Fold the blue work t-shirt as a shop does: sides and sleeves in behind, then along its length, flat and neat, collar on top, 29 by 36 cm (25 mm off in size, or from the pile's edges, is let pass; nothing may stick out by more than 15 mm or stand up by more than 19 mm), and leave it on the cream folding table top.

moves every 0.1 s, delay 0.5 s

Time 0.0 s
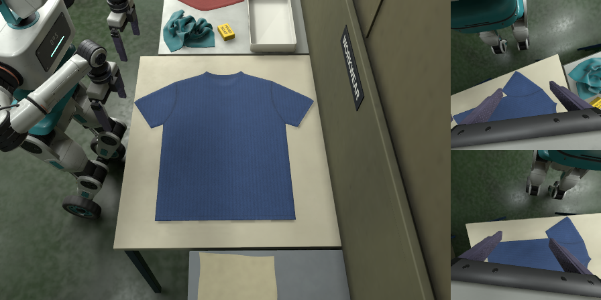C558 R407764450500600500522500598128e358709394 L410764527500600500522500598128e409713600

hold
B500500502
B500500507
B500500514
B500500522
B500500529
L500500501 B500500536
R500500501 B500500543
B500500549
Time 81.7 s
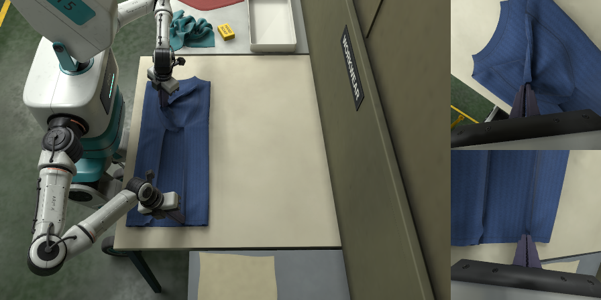C558 R460826380538593500593462500002e388741324 L435823505488599500575509435004e433751579

L511488501501489498500e502489499
L512488501501488498500e502489499
L512487501501488498500e502493498
L512487501501488498500
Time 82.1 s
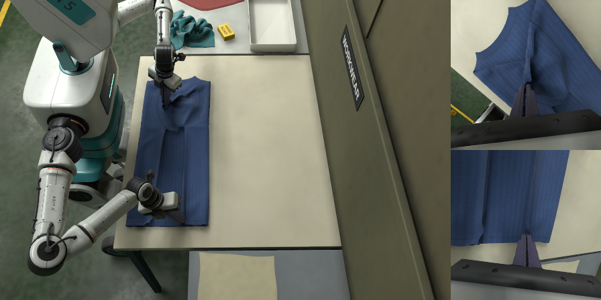C558 R460826380538593500593462500002e388741324 L438819505491600500583508445004e433749580

L513487500501487498500
L513487500501486498500
L513487501501486498500
L512487501500487498500
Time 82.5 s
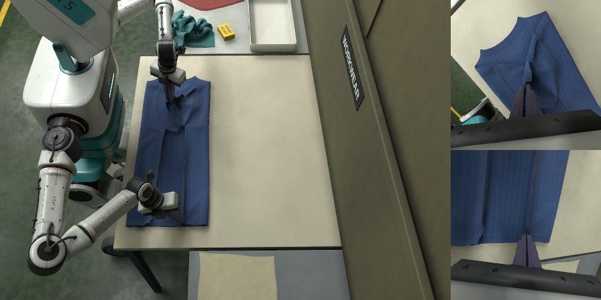C558 R460826380537593500593463500002e388741324 L443813506494600500592506460004e434745580

L512488501500487499500
L512489501500488499500
L511489500500489499500
L509490500501490499500
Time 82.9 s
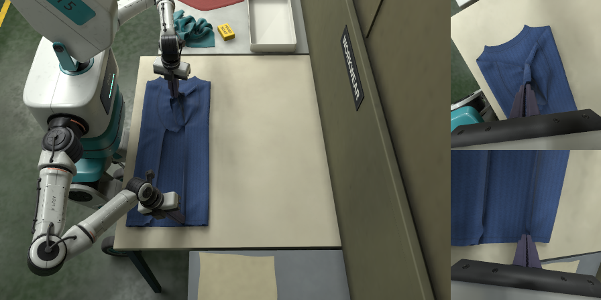C558 R460826380538593500593462500002e388741324 L448808506496600500597504477004e434743579

L508492500501491498500
L507494500500492499500
L505496501
hold
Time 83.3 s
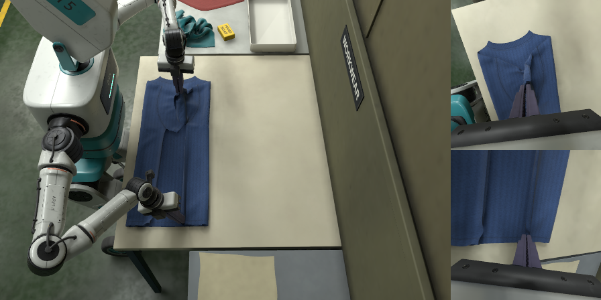C558 R460826380538593500593462500002e388741324 L454802506498600499600502498004e435740579

L500500500
hold
hold
hold
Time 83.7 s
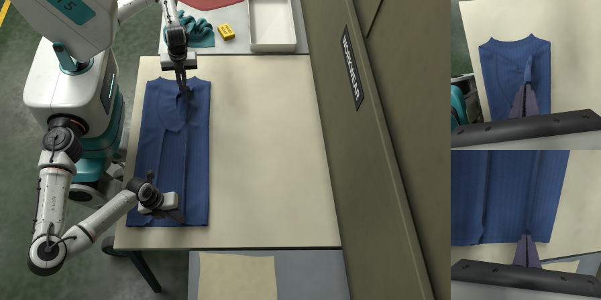C558 R460826380538593500593462500002e388741324 L457800506500600500600500509004e436739578

L497502500
L495505500
L494506501
L493507501500500501500
L492508501
L492509501500500501500
L491509500500500502500
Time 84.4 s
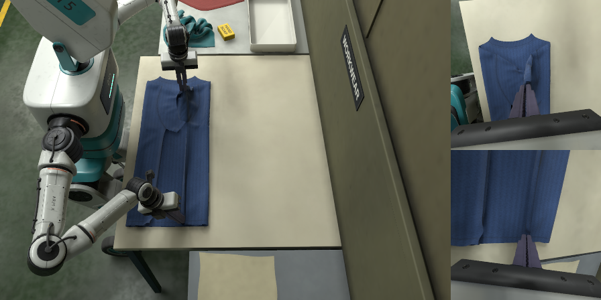C558 R460826380538593500593462500002e388741324 L456800506500600500600500509004e435740578

L490510500
L490511501500500501500
L490510501500500501500
L490510500500500502500
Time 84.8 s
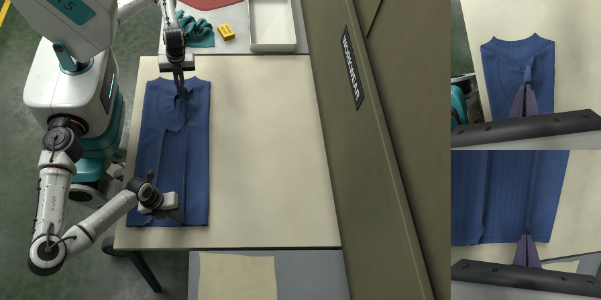C558 R460826380538593500593462500002e388741324 L453804507499600500600501509004e434741579

L490511500e498502502
L490512500500500502500
L490511500500500502500
L490511500500500502500
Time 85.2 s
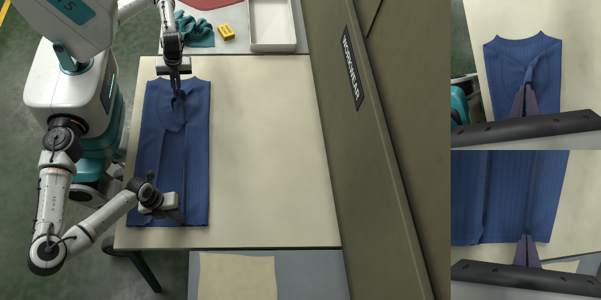C558 R460826380538593500593462500002e388741324 L449808507497600500600503509004e433744580

L490511500500500502500
L490511500500500502500
L490510500
L491510500500500502500
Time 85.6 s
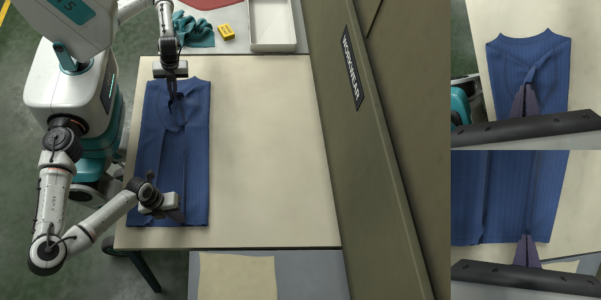C558 R460826380538593500593462500002e388741324 L444813507494600500599506509004e433745581

L492509500
L493509499500500501500
L493508499500500501500
L494507500500500502500
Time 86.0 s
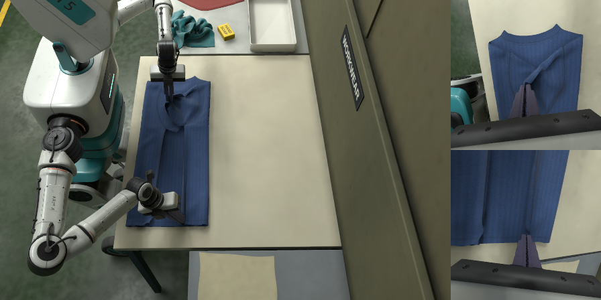C558 R460826380538593500593462500002e388741324 L440818507491600500599509509004e432748581

L495505500
L497503500
hold
hold
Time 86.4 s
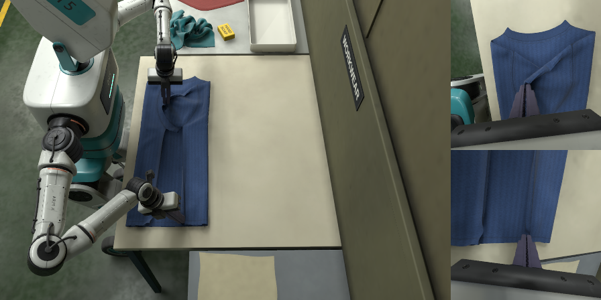C558 R460826380538593500593462500002e388741324 L436822507489599500599511509004e432750581

hold
R502498500 L505495500500500499500
R503495500 L510489500
R505494500500500501500 L514485500500499498500
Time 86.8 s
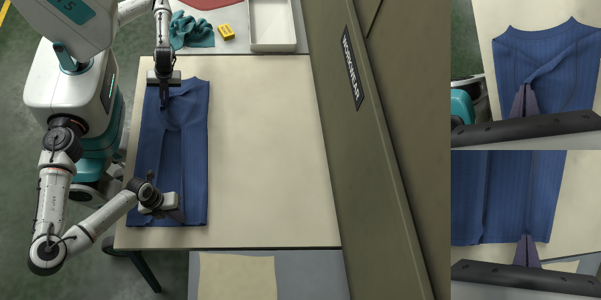C558 R460826380538593500593462500002e388741324 L435824507488599500599512509004e432751581

R506494500 L516484500500500498500
R507493500 L518482500500500497500
R507492500500499501500 L519480499500500497500
R507492500 L520479499500500497500
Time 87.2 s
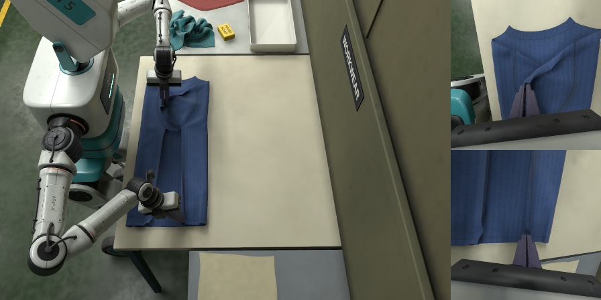C558 R461824380538593500593462500002e388741324 L437821507489599500599511509004e432750581

R509492500499500501500 L522479500501500497500
R510491500 L523478500501500496500e506485496
R509491500500500501500e508496501 L524477500500500496500
R509491500e508495501 L524477500500500497500
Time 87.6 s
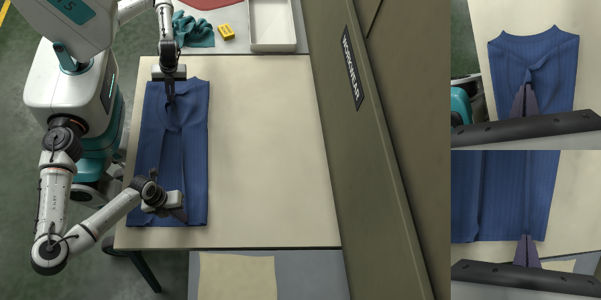C558 R463821380536593501593464501002e391741324 L444813506493600500599507509004e433746580

R510490500500500502500e510495503 L525478500500500498500
R510491500e511496503 L526478499
R510491500500500502500e510494503 L525478499
R509492500500500503500 L524479499
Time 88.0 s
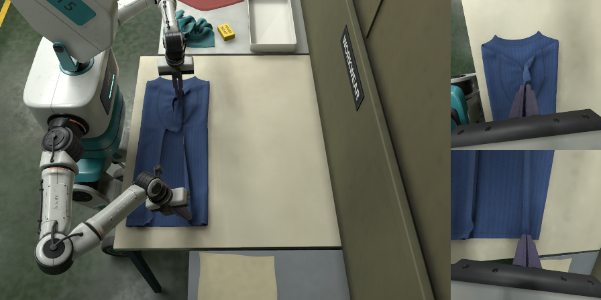C558 R467818380535594500594465501002e394740325 L454804506498600500600502509004e435740579

R509492500500500503500 L523480500
R509492500500500502500 L523481500
R509493500500500502500 L522482500
R508493500500500502500 L520484500
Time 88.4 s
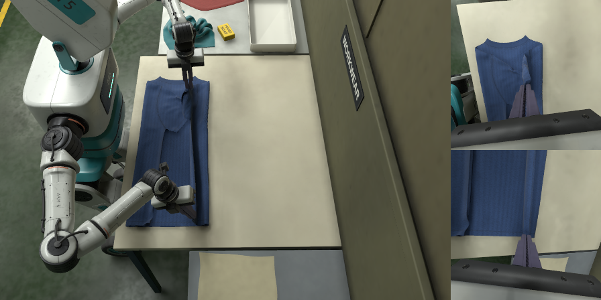C558 R471814380532595500595468501002e399737326 L465794506500600500600500509004e438735576

R507494500500500502500 L518486500
R506495501 L516487500
R506496500500500501500 L514489500
R504497500 L508494500
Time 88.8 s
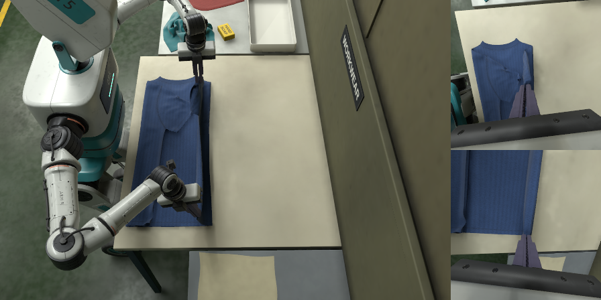C558 R475811380529596500596471501002e402736327 L474786506499600500600501509004e441733573

hold
hold
hold
hold
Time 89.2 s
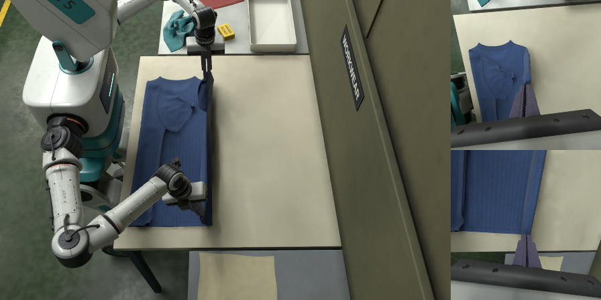C558 R478808380526597500597474501002e406734328 L482780506500600500600500509004e444729568

hold
R498501500 L496503500
R497503500 L492506500
R497503500500500499500 L490509500
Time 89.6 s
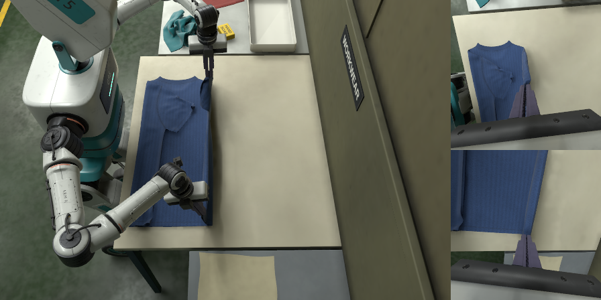C558 R479808380526597500597474501002e407734328 L483779506500600500600500509004e444729568

R497503500 L490510500
R496504500500500499500 L488510500
R495505500 L487511500
R495505500500500499500 L486513499
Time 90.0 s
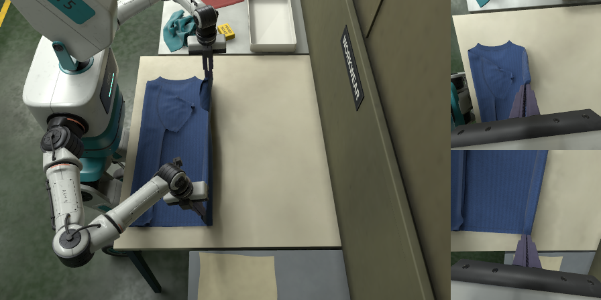C558 R478808380526597500597474501002e406734328 L481781506500600500600500509004e444730569

R495505500500500499500 L485513499
R494505500500500499500 L485513500
R494505500500500499500 L484514500
R494506500500500498500 L484515500
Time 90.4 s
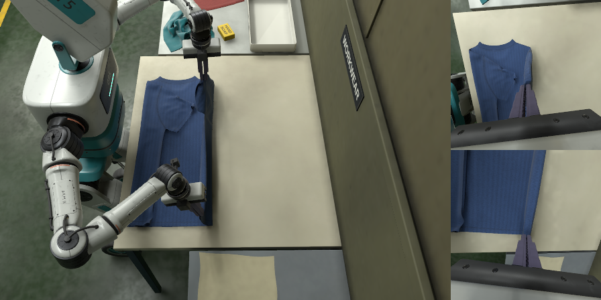C558 R476810380528596500596472501002e404735327 L476785506500600500600500509004e442732571

R494506500 L484515500
R494506499500500499500 L484516500
R493506500500500498500 L484516500
R493507500 L484517500
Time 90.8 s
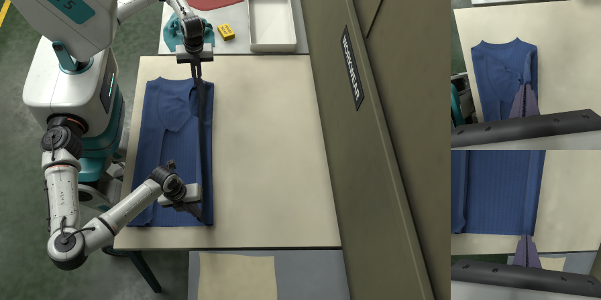C558 R474812380529596500596471501002e402736327 L469791506500600500600500509004e440735574

R494507500500500498500 L484517500
R494507499500501498500 L484517500
R493507499500501498500 L484516500
R493506500500500498500 L485516499
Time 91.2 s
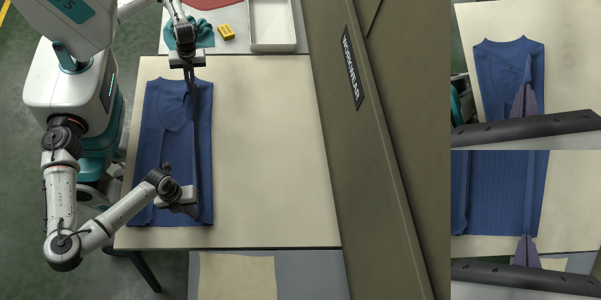C558 R471815380532595500595468501002e399738326 L462798506500600500600500509004e438738576

R494506500500500498500 L486516500
R494507500 L486516500
R494507500500500499500 L486515500e497503503
R494506500 L486515500
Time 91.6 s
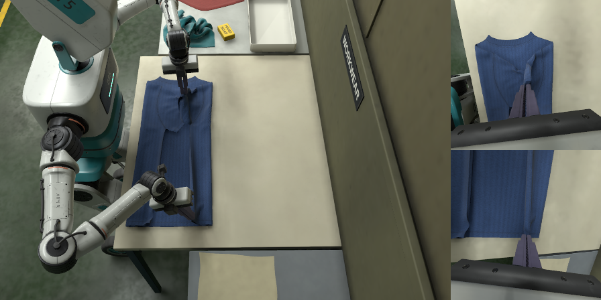C558 R468818380535594500594465500002e395739325 L455806506500600500600500509004e436742578

R493506500 L487514500
R494506500 L489513500
R495506500 L489512500
R495505500 L490511500
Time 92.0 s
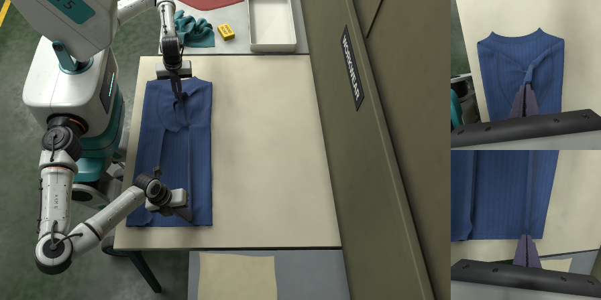C558 R466821380537593500593463500002e392740325 L449813506500600500600500509004e434745579

R495505500 L491510500
R496505500 L492509500
R496504500 L493508500
L496505500
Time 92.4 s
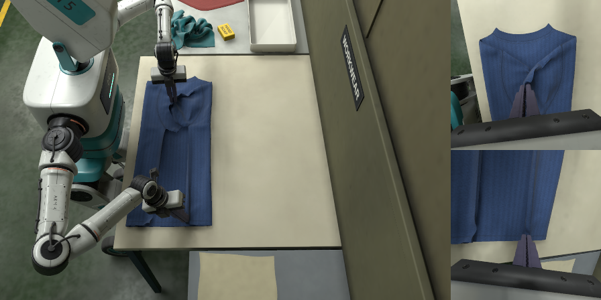C558 R463823380538593500593462500002e391741324 L444818506500600500600500509004e433747580

hold
hold
hold
R500500500500500500510 L499500500
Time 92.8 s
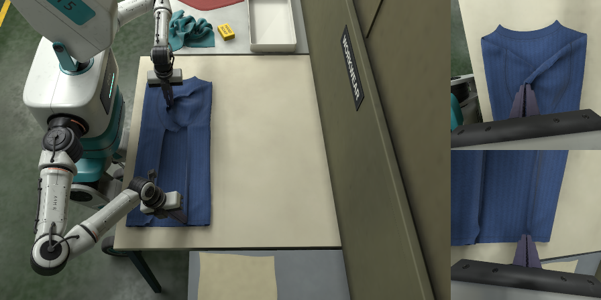C558 R461825380537593500593463500002e390741324 L440823505500600500600500509004e433750580

R499500500500500500507 L498500500500500501505
R498500500 L498501500
R498500500500500501507 L498501500500500502508
R498499500 L497500500500500502500
R498499500500500501509 L497500500500500502506
R497499500 L497500500500500502500
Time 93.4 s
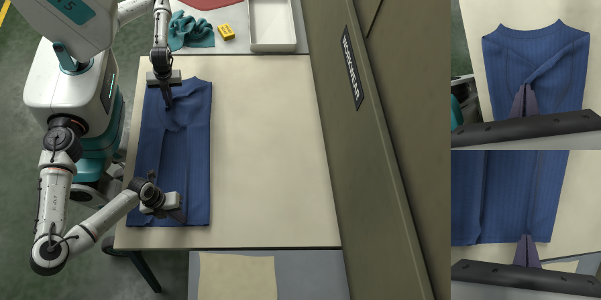C558 R461825380537593500593463500004e389741324 L440823505499600500600500509004e433750580

R498499500500500501505 L497500500500500502506
R498498500500500502500 L497500500500500502500
R498498500 L498500500500500502500
R498497499500500503500 L499498500
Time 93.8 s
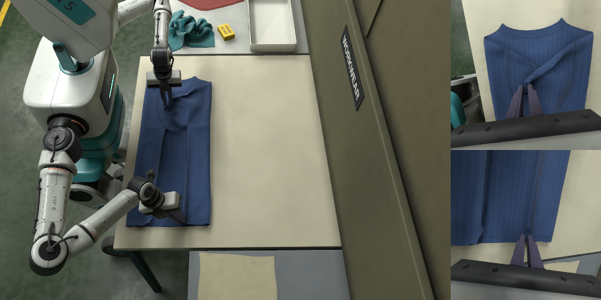C558 R460825380536593500593464500017e389741324 L439823505497600500600503509018e433750580

R499494499500500504503 L500496500500500501504
R499491500500500504500 L500492500
R498489501500500505500 L500489500
R498488500500500505500 L499487500
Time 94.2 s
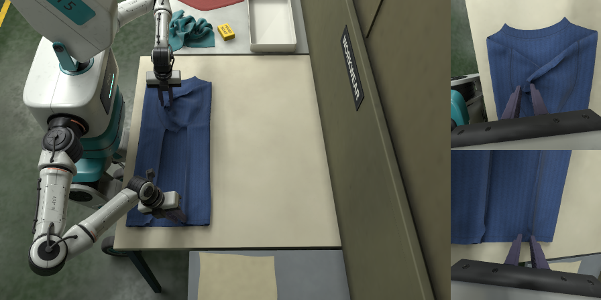C558 R459825380534594500594466500022e389741324 L437823505494600500599506509024e433750580

R499488500500500505500 L500487500
R498489500500500507500 L502488500500498499500
R497489500499500509500 L505488500500497497503
R496490500499500510500e515492503 L508488500500497497500
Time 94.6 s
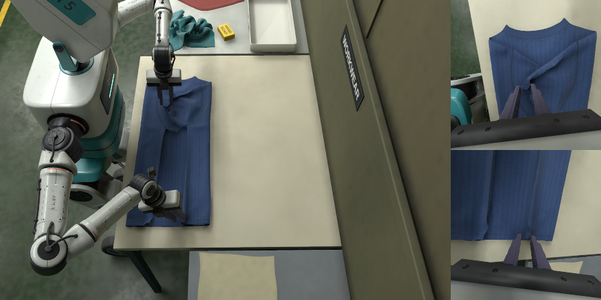C558 R458821380528596500596472500025e390740324 L437820505493600500599507509028e433749580

R496491500500500509500e513492503 L511488500500497498500
R496492500500500508500e511494503 L513488500500497498500
R495492500500500508500e510495503 L513489500500497498500
R496492500500500507500 L512489500500497498500
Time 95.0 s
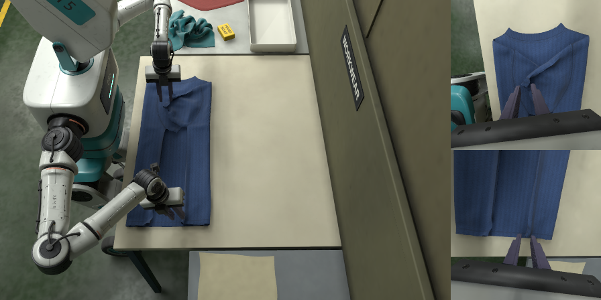C558 R457816380518598500598482500025e394739325 L438814505495600500599505511028e433746580

R497494500500500506500 L510491500500498498500
R498497500 L506495500
hold
hold
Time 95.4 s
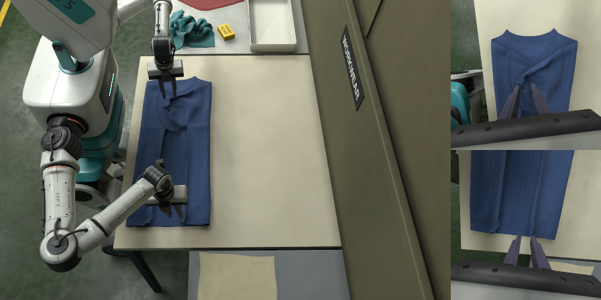C558 R456812380507600500600493500025e398737326 L443810505498600500599502515031e433744580

hold
R499500500500500500505 L500500500500497500500
R498501500500500500509 L501500500500493500497
R497501499 L501501500500491500500
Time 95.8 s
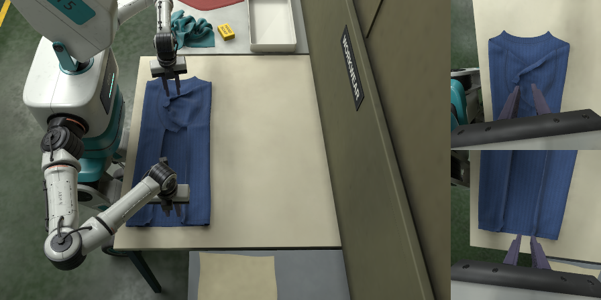C558 R454810380500600500600500500025e402735327 L446807505500600500598500518031e434742580

R497501499500500500505 L501501500500490500500
R497501500 L502501500500490500500
R497501500500500500506 L502500499500489500500
R497501500 L501501499500488500500
R497502500500500500506 L501501500500488500497
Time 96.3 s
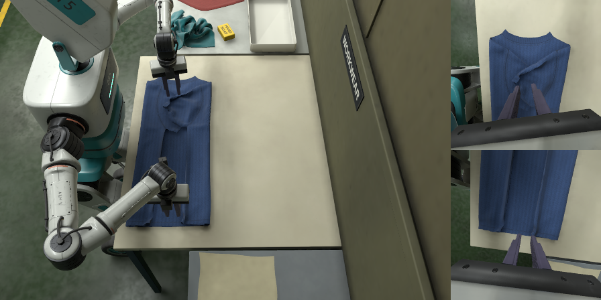C558 R454810380500600500600500500034e401735326 L446807505500600500597500524030e434742580

R496502500 L502502500500487500500
R496502500500500500506 L502502500500486500500
R497502500 L502502500500486500500e501499498
R497502500500500500507 L502502500500485500496
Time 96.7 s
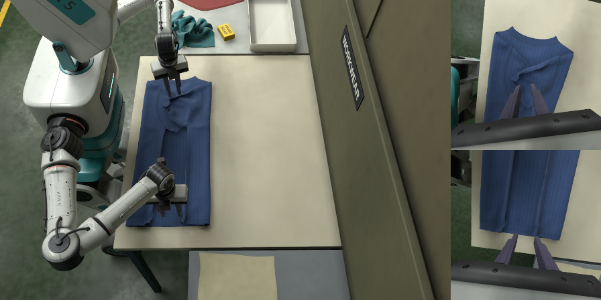C558 R452811379500600500600500500045e400736326 L447807505500600500592500540028e434743579

R497502500 L502502500500485500500
R497503500500500500507 L502503500500485500500
R497503500 L502503500500484500500
R496503500500500500507 L501503500500483500497
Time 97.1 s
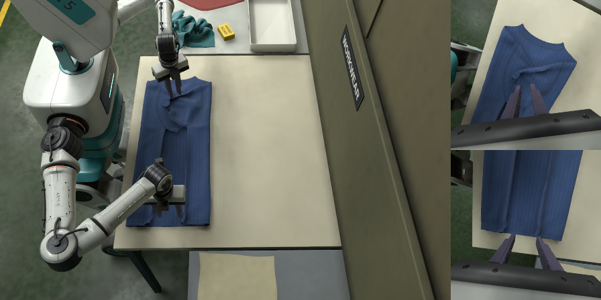C558 R451812379500600500600500500057e399736326 L448808505500600500582500557025e434743579

R496503500 L501503500500483500500
R497503499500500500508 L502504500500483500500
R497503499 L502504500500483500500
R497503500500500500506 L501504500500483500497e500498501
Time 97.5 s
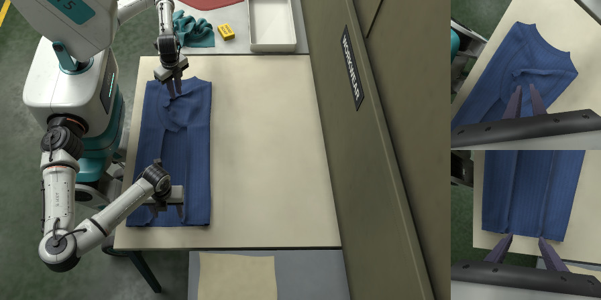C558 R450813379500600500600500501071e398737326 L449809505500600500566500575021e434744579

R498504500 L501504501500483500500
R498504500500500500503 L502503501501483500500
R498503500 L502504501502482500500
R497504500500500500504 L501505501502482501500
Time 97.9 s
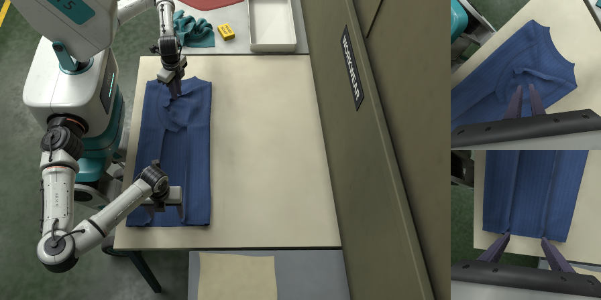C558 R448814379500600500600500501086e396737325 L449810505500600500545500589018e435745579

R497504499 L501506501502482501500
R498504499500500500503 L501506501502482500497
R499505500 L501506501502482500500
R499505500500500500503 L501507502502482500496
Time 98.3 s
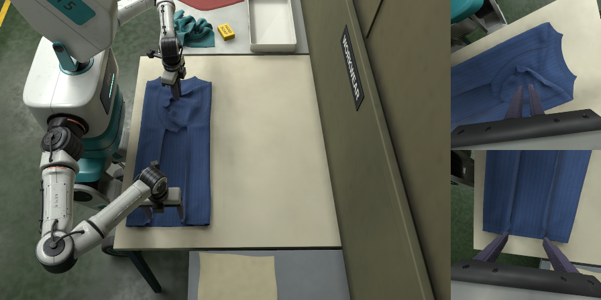C558 R447816379500600500600500501095e396738325 L450812506500600501520499598015e435745578

R498505500 L502507502502483500500
R498505500500500500503 L501507501502483500500
R499505500 L500507501502483501500
R500505500 L501507501502484501500
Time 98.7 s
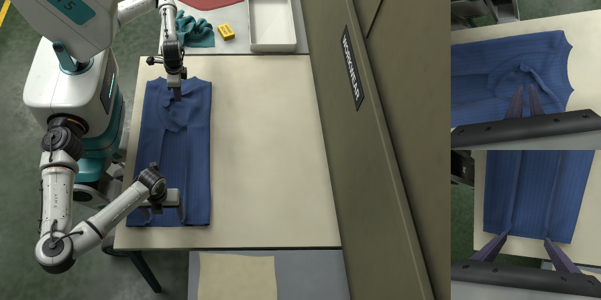C558 R446817379500600500600500501102e395738325 L451815506499600504492496600015e437747577

R500506500 L501507500502487500500
R499506500 L500507500502491500503
R500506499 L500507500502495500500
R500506500 L500508500
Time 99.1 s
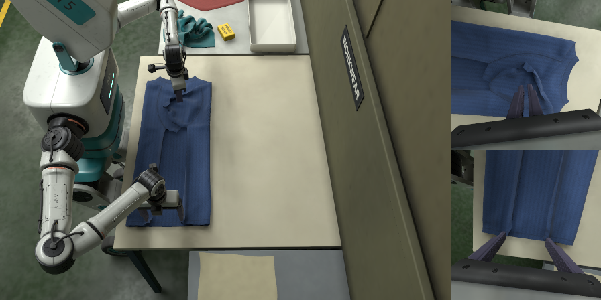C558 R445820379500600500600500501108e395739325 L451818507497600507466493594011e438749576

R500506500 L500508500501500501500
R500506500 L500507500501501501496
R500507500 L500507500501500501500e503499497
R500507500 L500507500501500501500
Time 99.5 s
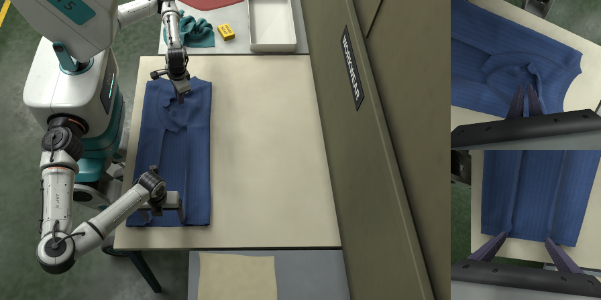C558 R445822379500600500600500501108e395739325 L451821507495599509450490586011e439750574

R500506500 L500506500
R500506500 L500506500501500500500
R500506500 L500506500
R500505500 L500505500
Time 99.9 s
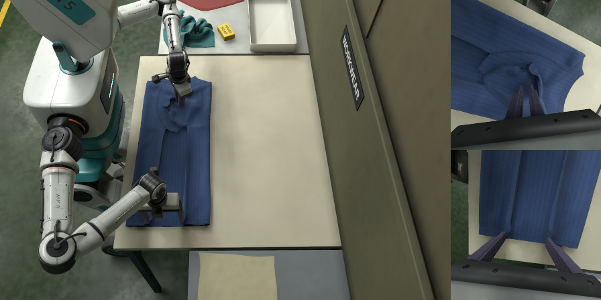C558 R445825379500600500600500501108e396740325 L451824507494599511450487586014e440751573

L500503500
hold
hold
R500501500 L500500500505500503500
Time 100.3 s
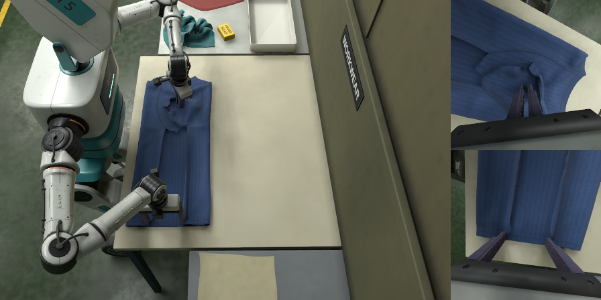C558 R445828379500600500600500501107e397740325 L451827507493599512450486585010e440752572

R500502500 L500500500508500505505
L499501500504500503500
R500502500 L499501502498500499510
L498501504495500497500
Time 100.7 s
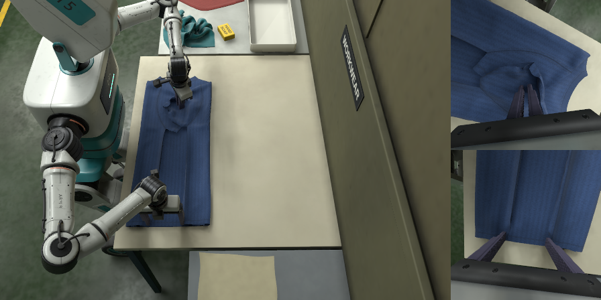C558 R445829379500600500600500501107e397740325 L451828507493599512450486585010e440753572

L498502502495500497506
R500502500500500500503 L498502502496500498500
R500502500500500500503 L499501503497500498506
R500502500500500500503 L498501503498500498500
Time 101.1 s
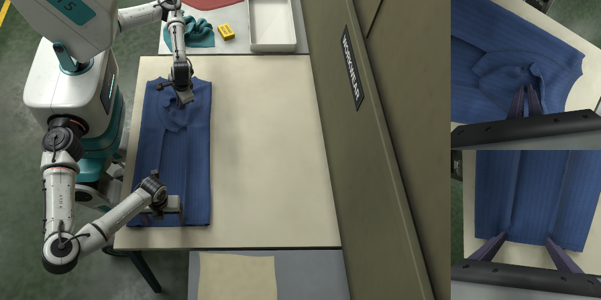C558 R445829379500600500600500501107e397740325 L451828507489598519451478584010e444753567

R500501500500500500503 L498502503498500499505
R500500500500500500503 L498502503498500499500
R500497500500500500497 L499501503498500499506
R500494500 L498501503
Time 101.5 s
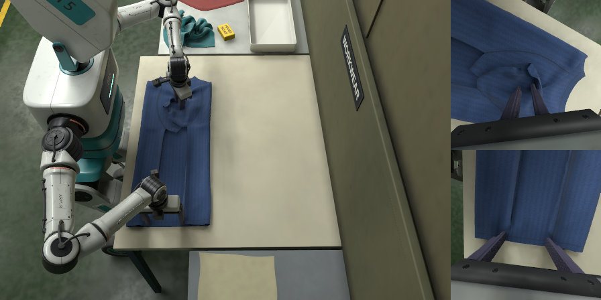C558 R445829379500600500600500501107e397740325 L450828508493599512450486586031e439753574

R500491500 L498502503499500500505
R500489500500500500508 L498502503499500500500
R500489500500500500493 L498501503499500499506
R500490500500500500496 L498501504499500499500
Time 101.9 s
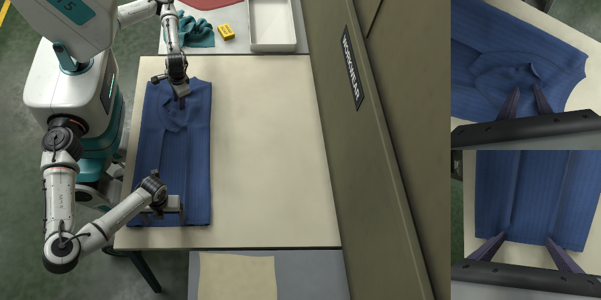C558 R445829379500600500600500501110e397740325 L450828509495600509450490586042e436753577

R501490500500500500485 L498502503499500500505
R501490500 L498502503
R502491501500500500477 L498501503499500500506
R502491502 L498501504
